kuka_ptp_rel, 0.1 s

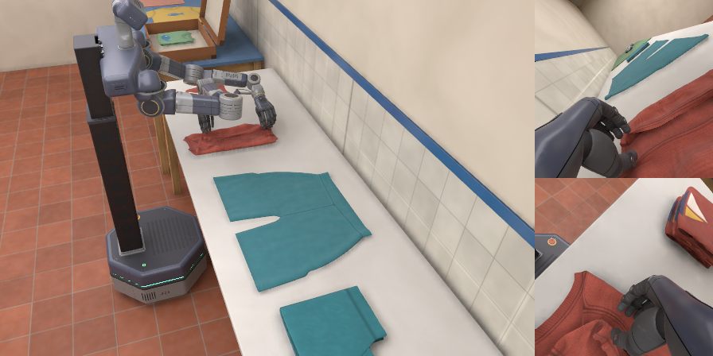R joints 15 85 -102 106 81 -67 3, 319 9 53, 0 -41 -91, 0 91 -41, 25, tips 15 27 124, 21 67 125, 4 67 125, -12 67 122, -28 69 110. L joints 12 61 -59 37 111 -67 -85, 602 -27 47, 2 -42 -91, -4 91 -42, 26, tips 15 -26 124, 21 -67 125, 4 -67 125, -13 -68 122, -28 -70 109. Torso joints 542. Base. Camera -24 -1840 1226, 26 74 -62, 95 -33 1

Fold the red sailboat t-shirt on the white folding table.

R: PTP_REL {A1 1.53, A2 -0.05, A3 0.66, A4 0.89, A5 0.09, A6 0.72, A7 -0.53}
R: GRIP(25.6)
L: PTP_REL {A1 1.29, A2 0.99, A3 -2.06, A4 1.54, A5 0.21, A6 0.16, A7 1.86}
L: GRIP(27.4)
L: SET_thumb({thumb_x 0.2, thumb_y 1.2, thumb_z 0.0})
L: SET_index({index_x 0.0, index_y -0.9, index_z 0.0})
